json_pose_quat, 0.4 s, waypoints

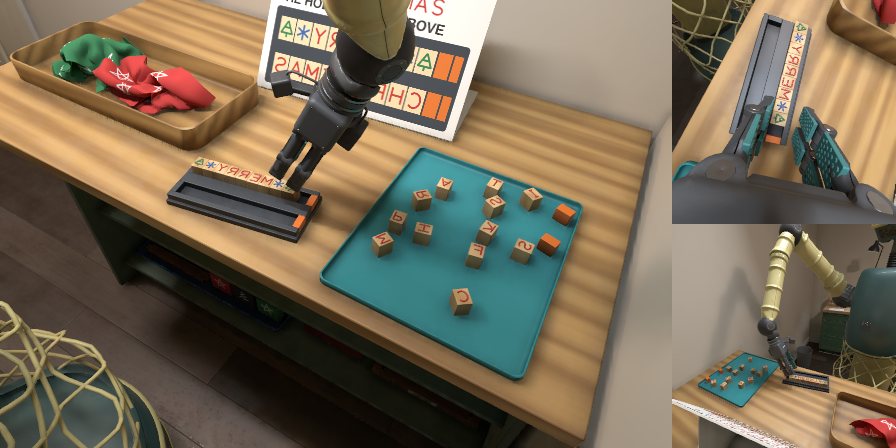R 640 -116 81, -26 38 -89, 82 57 0, 35. Base. Camera 395 -594 523, 38 57 -73, 84 -54 1
{"arm": {"position": [0.640, -0.116, 0.081], "rotation": [0.212, -0.450, -0.861, -0.111], "gripper": 0.035}, "base": [0.000, 0.000, 0.000]}

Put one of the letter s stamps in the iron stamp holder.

{"arm": {"position": [0.762, -0.215, 0.097], "rotation": [0.091, -0.612, -0.783, -0.069]}}
